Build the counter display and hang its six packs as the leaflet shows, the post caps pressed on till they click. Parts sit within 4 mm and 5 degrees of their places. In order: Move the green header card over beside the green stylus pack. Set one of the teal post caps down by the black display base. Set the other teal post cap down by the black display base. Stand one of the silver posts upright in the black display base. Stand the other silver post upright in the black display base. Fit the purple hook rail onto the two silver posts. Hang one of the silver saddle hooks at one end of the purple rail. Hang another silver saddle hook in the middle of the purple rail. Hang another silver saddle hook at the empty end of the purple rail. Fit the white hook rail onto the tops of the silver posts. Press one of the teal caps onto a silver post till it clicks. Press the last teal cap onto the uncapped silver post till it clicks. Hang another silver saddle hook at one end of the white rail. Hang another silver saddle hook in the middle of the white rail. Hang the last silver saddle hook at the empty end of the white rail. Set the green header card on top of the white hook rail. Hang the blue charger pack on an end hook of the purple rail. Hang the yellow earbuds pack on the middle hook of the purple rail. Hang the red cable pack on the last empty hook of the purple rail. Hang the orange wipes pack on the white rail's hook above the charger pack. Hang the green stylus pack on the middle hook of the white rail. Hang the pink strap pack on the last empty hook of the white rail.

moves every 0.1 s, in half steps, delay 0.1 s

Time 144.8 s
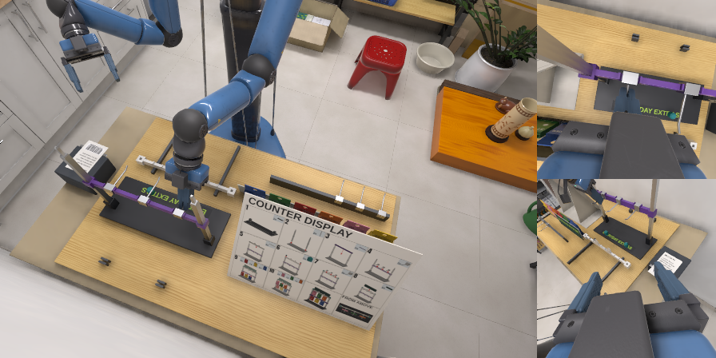C562 R385664412538556426411500454094e420675490 L454685327485587454406501534003e501654422

hold
hold
hold
R505502496500498500460 L501492504
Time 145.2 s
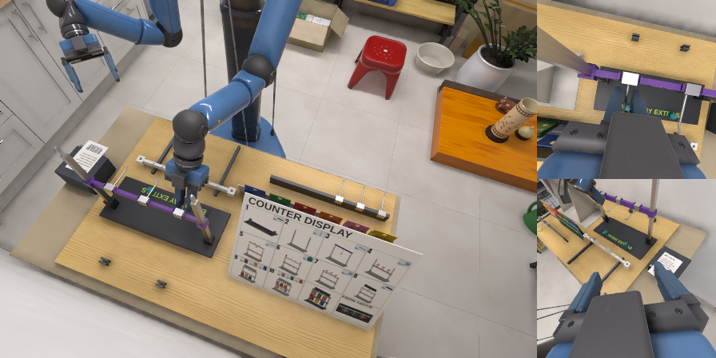C562 R385664412538556426411500454094e420675490 L454686327485587454406501534020e501654422

R513506489500496500460 L503480509
R528514478503490501460 L506466517
R548524467503484503500 L510454524
R562532458503480503500 L520454529498506501500
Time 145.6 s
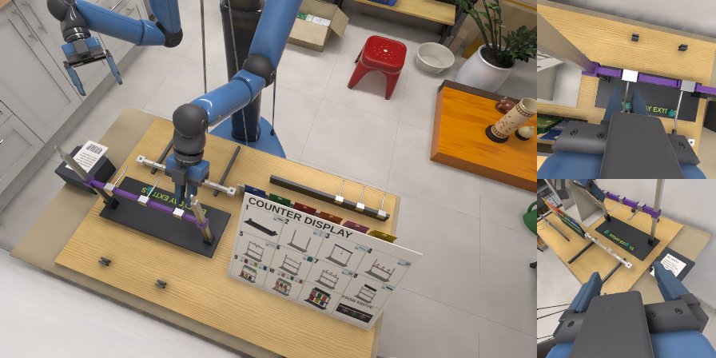C562 R388666409541557428413500451094e420675490 L455681329485587454406501534020e501655422

R573536452503476503460 L536464532495514504500
R578538450504474505464 L552476535492520509500
R578540450504474505500 L566482539489526512500
R578538449504476505500 L575486542487530513500
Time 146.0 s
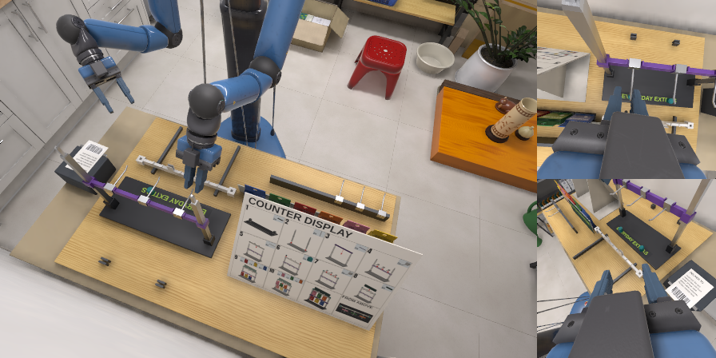C562 R403674398551560438423499436054e420675489 L462673336477585452409500542020e507660428

R576538449504476505500 L576488544487530513500
R576540449504474505500 L574488545487530513500
R576540449503474503500 L574488545487532513500
R574538450503474503500 L576488544487532513540
